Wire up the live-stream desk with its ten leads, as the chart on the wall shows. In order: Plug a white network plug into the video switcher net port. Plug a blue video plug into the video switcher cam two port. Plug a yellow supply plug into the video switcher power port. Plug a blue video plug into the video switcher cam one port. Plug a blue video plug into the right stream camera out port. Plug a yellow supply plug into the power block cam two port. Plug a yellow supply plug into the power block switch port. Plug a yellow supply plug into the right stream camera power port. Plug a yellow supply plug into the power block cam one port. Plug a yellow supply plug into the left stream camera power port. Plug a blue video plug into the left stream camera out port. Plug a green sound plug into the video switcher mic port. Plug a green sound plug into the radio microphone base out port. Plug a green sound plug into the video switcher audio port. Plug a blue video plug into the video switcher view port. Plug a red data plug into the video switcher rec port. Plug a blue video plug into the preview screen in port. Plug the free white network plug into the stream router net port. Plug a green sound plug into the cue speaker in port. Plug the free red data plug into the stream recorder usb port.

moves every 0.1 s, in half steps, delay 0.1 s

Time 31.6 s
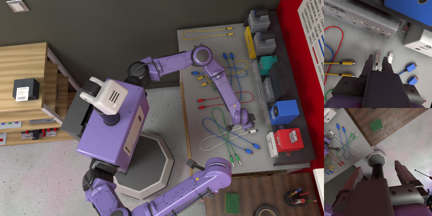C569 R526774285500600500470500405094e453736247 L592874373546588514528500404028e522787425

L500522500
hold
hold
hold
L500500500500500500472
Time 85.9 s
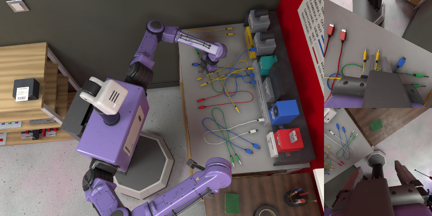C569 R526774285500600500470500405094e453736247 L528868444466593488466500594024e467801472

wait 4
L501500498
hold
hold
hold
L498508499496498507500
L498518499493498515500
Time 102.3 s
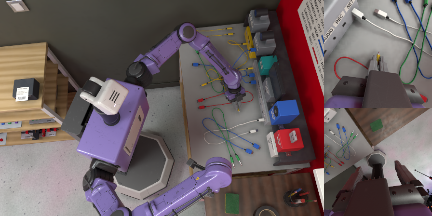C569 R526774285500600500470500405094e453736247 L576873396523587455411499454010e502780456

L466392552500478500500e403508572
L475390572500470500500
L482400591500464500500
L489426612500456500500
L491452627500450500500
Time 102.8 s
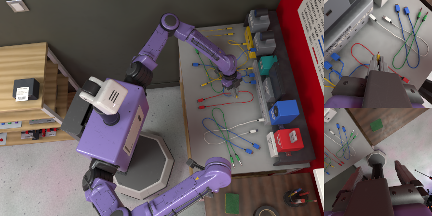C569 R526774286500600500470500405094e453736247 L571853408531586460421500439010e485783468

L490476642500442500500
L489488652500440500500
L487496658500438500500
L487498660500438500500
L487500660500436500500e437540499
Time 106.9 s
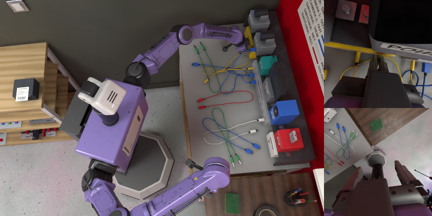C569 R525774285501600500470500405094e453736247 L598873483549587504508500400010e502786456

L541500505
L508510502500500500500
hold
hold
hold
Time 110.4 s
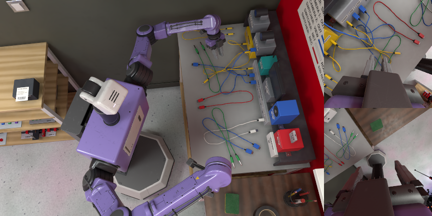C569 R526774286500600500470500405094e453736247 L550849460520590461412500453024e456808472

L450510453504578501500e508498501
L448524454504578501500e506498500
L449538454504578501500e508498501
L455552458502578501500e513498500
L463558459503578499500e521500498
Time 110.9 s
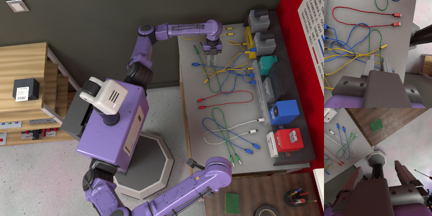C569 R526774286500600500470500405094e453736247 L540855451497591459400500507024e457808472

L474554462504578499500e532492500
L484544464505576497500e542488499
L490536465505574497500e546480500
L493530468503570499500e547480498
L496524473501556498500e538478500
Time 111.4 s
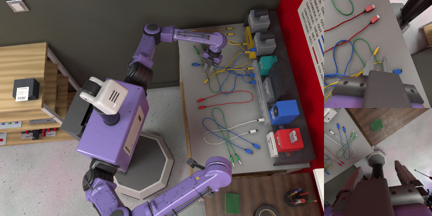C569 R526774286500600500470500405094e453736247 L536864444479592467415500553024e463806472

L499516483501542498500e530482499
L499510489501524498500e517490499
hold
hold
hold
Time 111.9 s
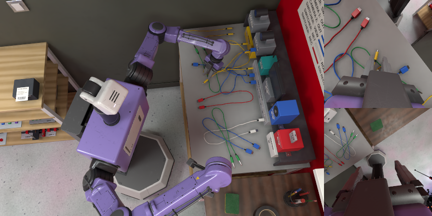C569 R526774286500600500470500405094e453736247 L536866441473592473430500572024e469803471

hold
Le501490503
Le505480504
L500500500500500500497e504470506
L497502497497502503500
L493506489491508508497
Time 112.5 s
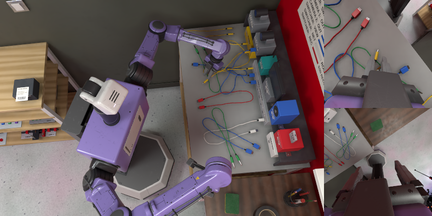C569 R526774286500600500470500405094e453736247 L536867441472592473431500572021e470799472

L489514482488512513500
L486524479484514516500
L487532483489512515500
L492536491
L497538497
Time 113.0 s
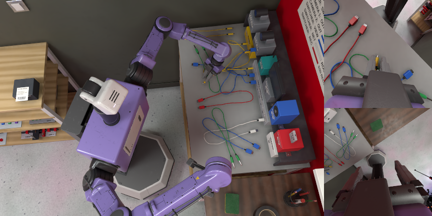C569 R526774286500600500470500405094e453736247 L533871437461587469437500577018e479790470

L500540500
L500534500
L500528500
L507516504
L515508513
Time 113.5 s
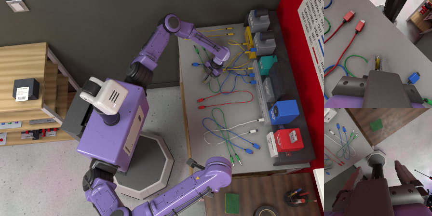C569 R526774286500600500470500405094e453736247 L533878437461587469437500578018e487783467

L519502514
hold
hold
hold
L500500500498500499497
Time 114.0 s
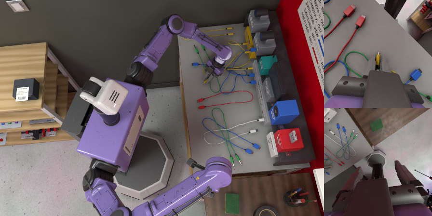C569 R526774286500600500470500405094e453736247 L536878439461587469437500577018e490781465

hold
L500500500500500500497
hold
L500500500500500500497
hold
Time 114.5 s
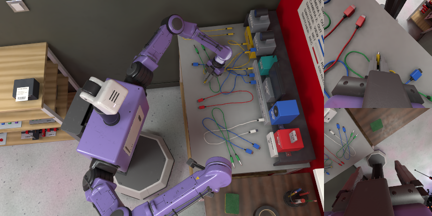C569 R526774286500600500470500405094e453736247 L536878439461587468437500578010e490781465

hold
hold
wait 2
L497500501
hold
hold
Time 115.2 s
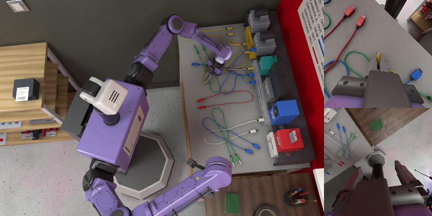C569 R526774286500600500470500405094e453736247 L535878439461586468437500577010e489781466

hold
L500500500502500501495
L500500500502500501495
L501500498502500501495
L501494498
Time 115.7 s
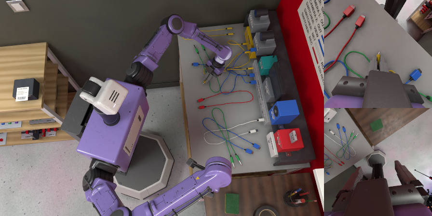C569 R526774286500600500470500405094e453736247 L535878439461587469437500577010e490781465

L500484500501498498500
L499466504500488500500
L499454508500476500500e416578538
L500446513497458501500e392624535
L502446521498442499500
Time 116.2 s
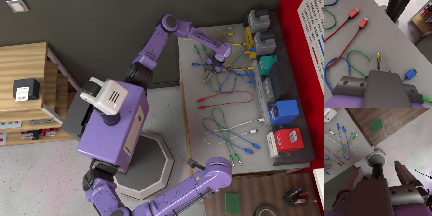C569 R526774286500600500470500405094e453736247 L536873440464587466431500572010e483785469

L501446530500430500500
L500446538501424503500
L505440537501422503500
L513434538499422502500
L530426539498424499500e456516501
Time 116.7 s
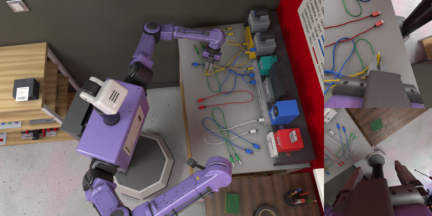C569 R526774286500600500470500405094e453736247 L537860447487587452403500525010e460805472

L545422542498424499500e475506500
L562428543498424499500e491498501
L572440544500424500500e504494501
L576454543500424500500
L578460546498422499500
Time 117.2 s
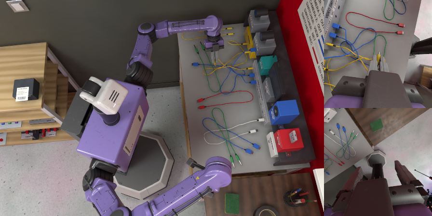C569 R526774286500600500470500405094e453736247 L549847455514586452404500472010e458805473

L578464546499422497500
L577466550499422497500
L575468549501422498500
L575474549501422498500
L575482549501422498500
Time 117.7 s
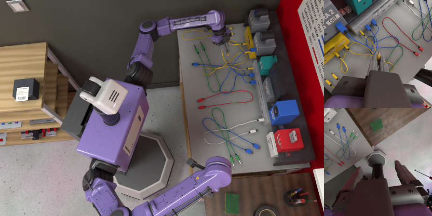C569 R526774286500600500470500405094e453736247 L564840465538586466433500426010e461802473

L577488550501422498500
L576494552501422498500
L578500552501422498500
L577510550501426498500
L576520545501432498500
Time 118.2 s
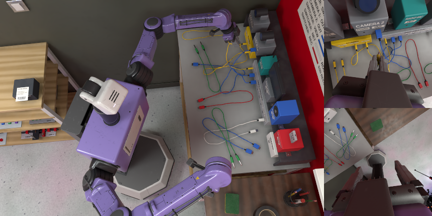C569 R526774286500600500470500405094e453736247 L580839475551586490482500402010e469794473

L568530536503446499500
L560532528503462499500
L545526517503478499500
L530516510
hold
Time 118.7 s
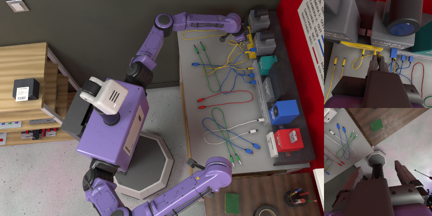C569 R526774286500600500470500405094e453736247 L592844481552585505509500400010e480786470

hold
hold
L500500500
hold
hold
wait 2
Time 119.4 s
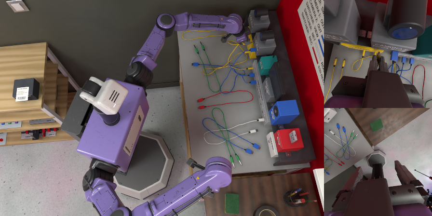C569 R526774286500600500470500405094e453736247 L593845481552585505509501400010e481786470

L500500500501500492500
L503500499500500485500
L506500500499500485500
L510500501
L513500500
L515500500
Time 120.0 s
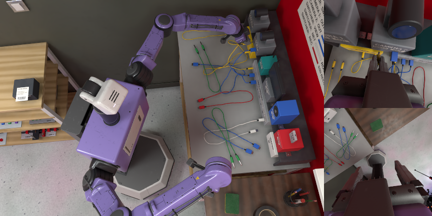C569 R526774286500600500470500405094e453736247 L594845481558581505509499400010e480787470

L515498500
L515498500
L515500500
L516500501
R501500498 L523500501
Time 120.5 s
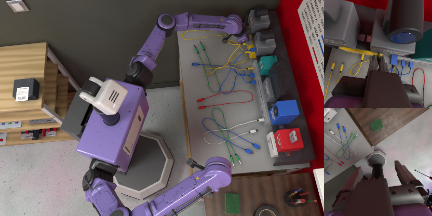C569 R525774286500600500470500405094e453736247 L596845481557582504509499400010e483785469

L527498500
L529498501501500496500
L529498501
L533498502
L533498502
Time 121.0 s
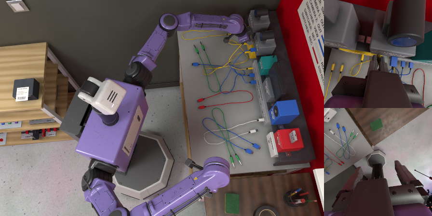C569 R525774286500600500470500405094e453736247 L598845481556582505508500400010e486783467

L535498503
L539498502
L510510501499500502500 B500500500
L508510502500500500500
L508510502
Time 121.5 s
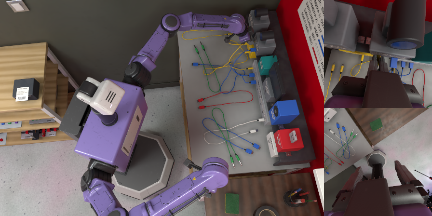C569 R524774285501600500470500405094e453736247 L598845481555583504509500400010e487783467

hold
hold
hold
L506506500498500499500
L504504499498500499511
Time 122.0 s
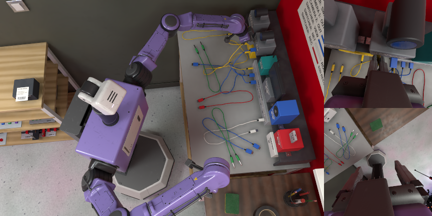C569 R525774285500600500470500405094e453736247 L598845481556583504508500400010e487783467

hold
L500502500
L494496500
L485492500
L469482498
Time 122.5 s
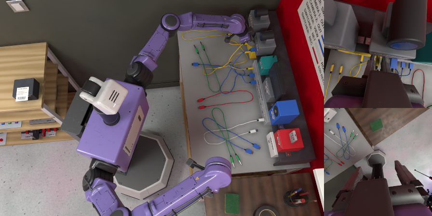C569 R526774286500600500470500405094e453736247 L598845481556583504508499400021e486783467

L450476499500500500503
L427472506
L409474515
L395478534
L391482553499498502500
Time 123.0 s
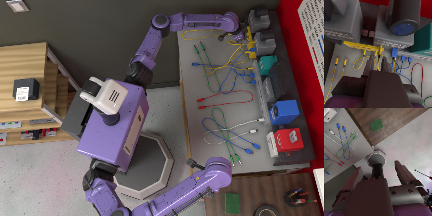C569 R526774286500600500470500405094e453736247 L586840483556583504508499400024e469795473

L402484578499496504500
L422484599
L453484615499496504500
L483484625501496504500
L517486617501496504500
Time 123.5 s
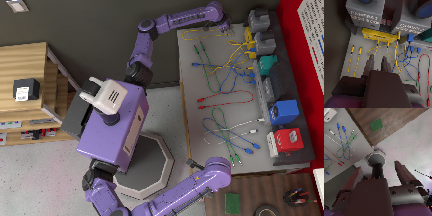C569 R526774286500600500470500405094e453736247 L569837500555584504510498401024e460800474

L543486602
L550488575501496503500
L544488552
L528490530
hold
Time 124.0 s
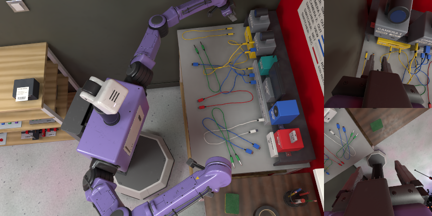C569 R526774286500600500470500405094e453736247 L577835518552585505512498401024e476789472

hold
hold
hold
hold
hold
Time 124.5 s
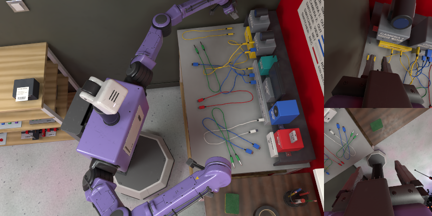C569 R526774286500600500470500405094e453736247 L578834519553585506513499401024e477788471

hold
R498508499e500508500 L500506500e498510499
R500520500e500520500 L500520500e500522500
R500538500e500538500 L500538500e498538499
R500554500e501550498 L500554500e498550499
R500564500e501558496 L501564498e498556499
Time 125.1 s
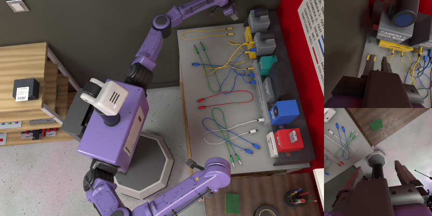C569 R526779286500600500470500405094e453740247 L577839519553585506513499401024e477793471

R500566500e501560496 L501564498e500556500
R500560500e501558498 L500560500e500556500
R498556499e500556500 L500556500e500556500
R498556499e500556500 L500556500e500556500
R500554500e500556500 L500554500e500556500
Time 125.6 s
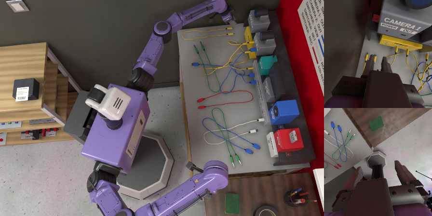C569 R526792286500600500470500405094e453752246 L578852519553585506513499401024e477804471

R500554500e500556500 L500554500e500556500
R500554500e500554500 L500554500e500556500
R500554500e500554500 L500554500e498554499
R498550499e499552502 L500550500e497554501
R500542500e498550506 L500542500e497554501
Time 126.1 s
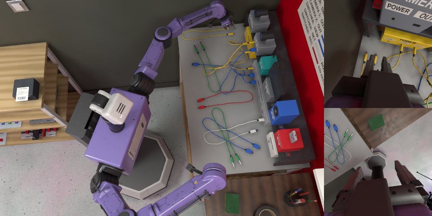C569 R526803286500600500470500405094e453764246 L578863519553585506513499401024e477816471

R500528500e498536506 L500526500e498540499
L500512500
hold
R499500497
hold
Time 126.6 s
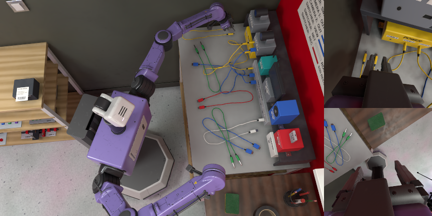C569 R526806286500600500470500405094e453768247 L578867519553585506513499401024e477821471

hold
hold
L498510499501504492500
L497520501502508486500
L495534503503510478500
L494542504503512476500
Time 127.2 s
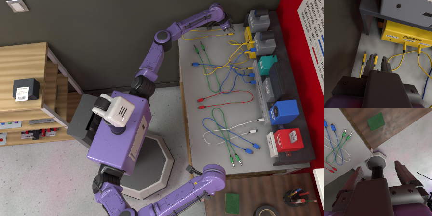C569 R526806286500600500470500405094e453768247 L578869519556582505510499401024e474824472

L495546503
L497542501501506490500
L500532500
L500524500
hold
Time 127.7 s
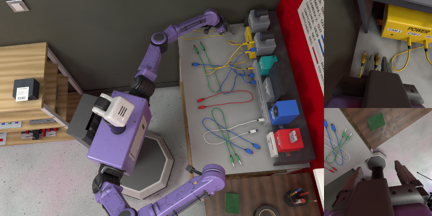C569 R526806286500600500470500405094e453768247 L577876519564577503505500400024e471827473

L498506499
hold
L498500499500500500476
L500500500
hold
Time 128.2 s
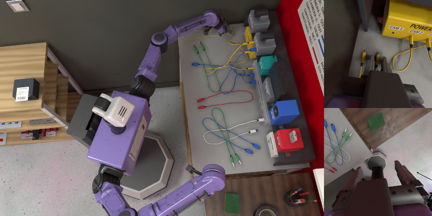C569 R526806286500600500470500405094e453768247 L577878519564576503505499400010e471828473

hold
L500498500
L500492500
L499482497
L492464491503500499500
L488448486506498500500
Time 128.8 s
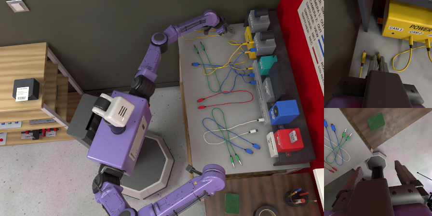C569 R526806286500600500470500405094e453768247 L577877519564576503505500400010e470828473

L495440477511498499500
L512446470515496499500
L540476467518496497500
L565508468518496497500
L573530475513498498500
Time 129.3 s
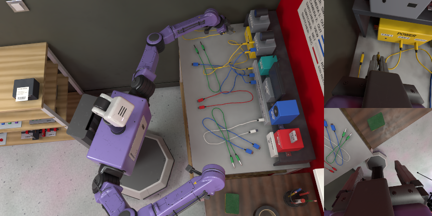C569 R525806286500600500470500405094e453768247 L579867514565575511508508401010e468827473

L568534484509500499500
L548526494
L530514499
R498500499
hold
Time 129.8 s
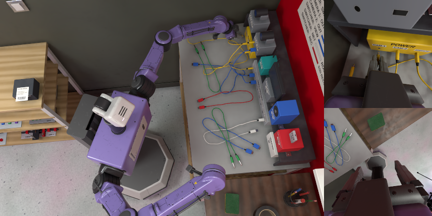C569 R526807286500600500470500405094e453768247 L590873512565574515508513401010e477821471

hold
hold
L502500501502498501500
L504500501
L510498501
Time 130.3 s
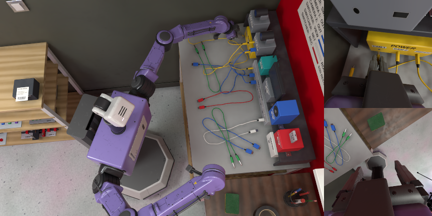C569 R526807286500600500470500405094e453768247 L591873512565574516509514401010e478821471

L512500502502500501500
L514498502502500501500
L515498500
L515498500
L516498501
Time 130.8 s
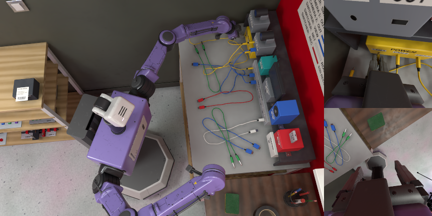C569 R526807286500600500470500405094e453768247 L593873512564575517509515401010e482818470

L518500502
L525500502
L527500502
L526500504
L531500502
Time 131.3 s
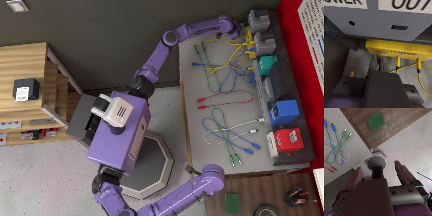C569 R525806285500600500470500405094e453768247 L594873512563576516508514401010e486816468

L535500503
L533500502
L537498503
L539500504
L539500504
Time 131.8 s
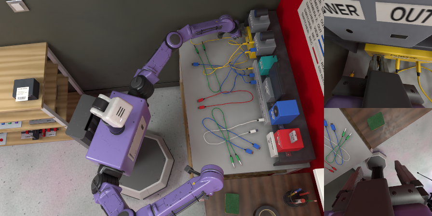C569 R524806285501600500470500405094e453768247 L596873512562576516508514401010e490815465

L508508502500500500500
hold
L511512504499500502500 B500500500
L512512502
L511512504
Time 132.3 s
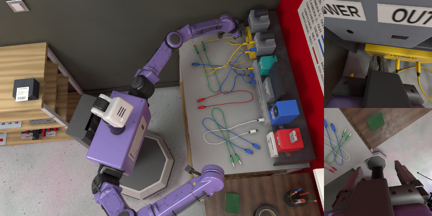C569 R525806285501600500470500405094e453768247 L596873512562577516508514401010e491815465

hold
R510502507 L510512503500500500500
L505510504498500499500
L503508503498500499511
hold
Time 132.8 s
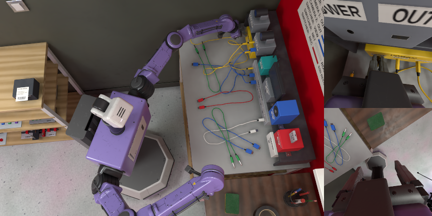C569 R525806286500600500470500405094e453768247 L596873512562577515508513401016e490815465

L503508503
L503508503
L499504504
L493500502
R502500501 L479488500498500499500
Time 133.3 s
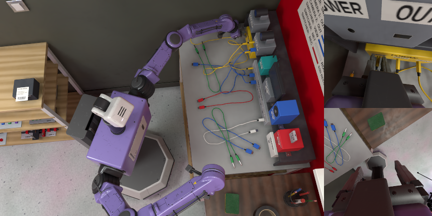C569 R526807286500600500470500405094e453768247 L596873513562577515508513401021e489815466

L460470494
L444450491498500499503
R497500497 L435430492
L426422502
L413428516501500503500
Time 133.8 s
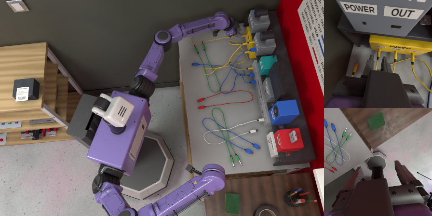C569 R526806286500600500470500405094e453768247 L587865512563577514508512401024e477822472

L407450535499502504500
L410484557498504508500
L439518573494504511500
L486546575492504512500
L524556569493504510500
